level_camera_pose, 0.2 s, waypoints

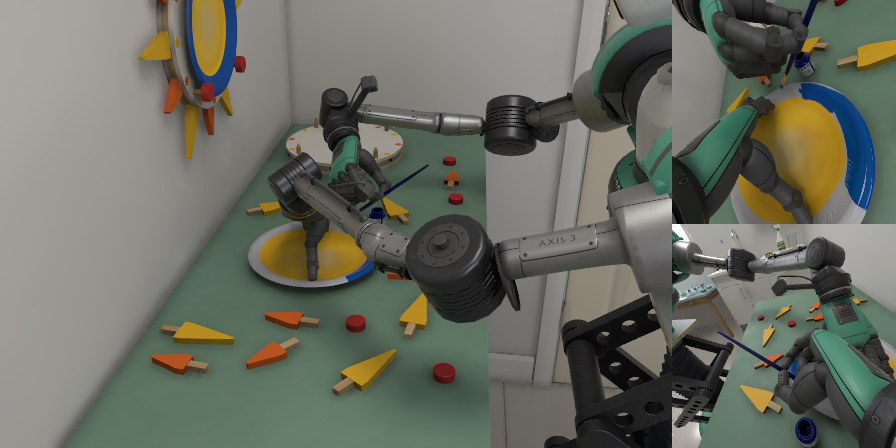R 71 515 1080, 66 63 -41, -49 -6 -87, 0, tips 18 38 106, 19 54 108, 7 45 62, -10 43 56, -22 42 51. L -47 601 1037, 0 100 1, -8 1 -100, 96, tips 16 37 106, 21 -130 107, 3 -130 108, -13 -131 105, -31 -125 83. Base. Camera 603, -1 46 89, 100 3 0
R518629520566563459451494413000t500500500i500500500m500500500r500500500l500500500 L488650509500600501492501400096t500500500i500500500m500500500r500500500l500500500 B500500500

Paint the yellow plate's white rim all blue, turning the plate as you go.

R518632520564570468460495409000t502521489i507476473 L488651509500600500492500400096t497499501
